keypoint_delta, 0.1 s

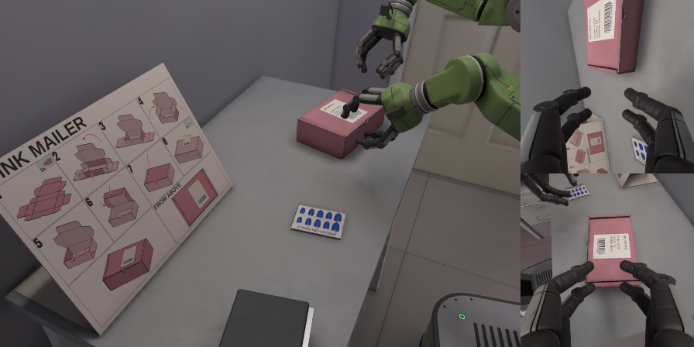R 292 461 1069, -41 77 -49, -77 0 64, 37, tips 19 -26 147, 18 26 147, -18 27 147, -18 -27 147. L 212 480 815, -59 64 49, 49 77 -41, 47, tips 18 32 146, 18 -32 146, -18 -32 147, -18 32 147. Base. Camera 612, 0 60 80, 100 0 0

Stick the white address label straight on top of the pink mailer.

R506496512497500502503500496t500501500i500500500m500499500r500501500 L500500500t500500500i500500500m500500500r500500500
